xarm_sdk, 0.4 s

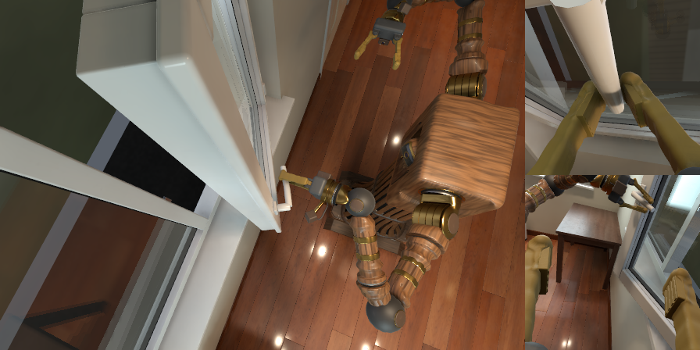R 361 -130 1438, 5 100 -7, 100 -5 -2, 100. L 496 296 1408, 96 -7 -26, 27 10 96, 16. Camera 401 493 2179, 20 -23 -95, -93 -36 -11
right.set_servo_cartesian([360.8, -129.7, 1437.7, -161.8, -85.8, 68.9])
right.set_gripper_position(850)
left.set_servo_cartesian([495.9, 295.6, 1408.2, 105.4, 6.6, 87.4])
left.set_gripper_position(137)

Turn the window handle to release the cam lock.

right.set_servo_cartesian([361.2, -132.5, 1437.3, -161.3, -85.9, 68.3])
left.set_servo_cartesian([490.8, 289.3, 1415.1, 104.5, 6.9, 87.1])
left.set_gripper_position(350)
